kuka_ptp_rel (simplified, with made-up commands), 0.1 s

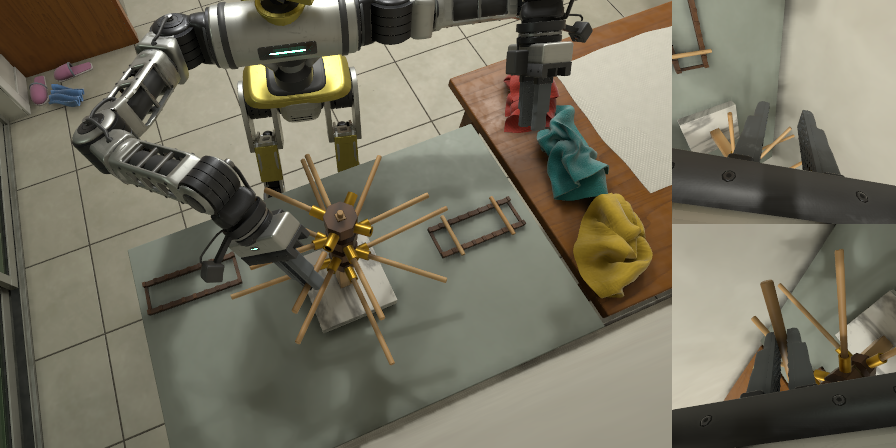R joints 101 21 -74 73 -90 67 79, 602 -1 361, 48 52 -71, -24 -70 -68, 9. L joints 106 91 -60 119 94 -91 -59, 387 395 391, 69 -4 -73, 73 6 68, 30. Torso joints 339. Base. Camera 810 37 1005, -42 2 -91, 12 99 -4

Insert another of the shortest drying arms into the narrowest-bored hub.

R: PTP_REL {A1 0.02, A2 0.08, A3 -0.08, A4 0.62, A5 -0.17, A6 -0.05, A7 0.59}
R: GRIP(0.0)
